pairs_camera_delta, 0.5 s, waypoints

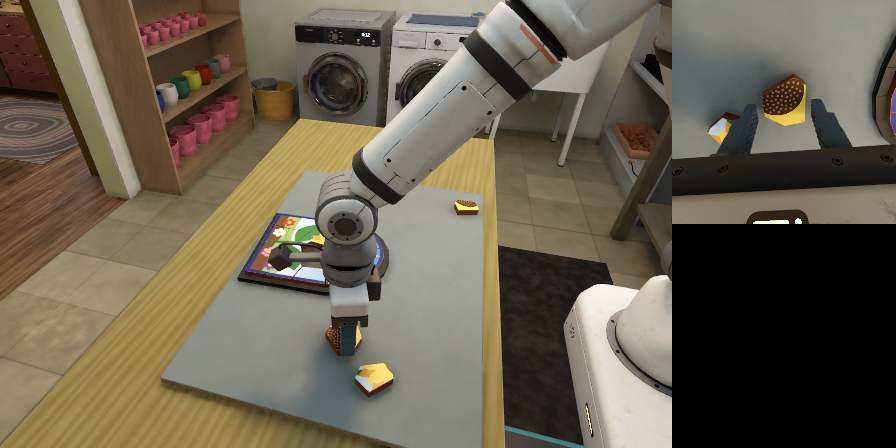R 15 159 614, 1 80 60, -6 -60 80, 54. Camera 539, -1 -80 -60

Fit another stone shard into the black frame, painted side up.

position x=+0 y=+10 z=+7 rotation rx=-0.3 ry=-0.1 rz=-0.1 grip=-12
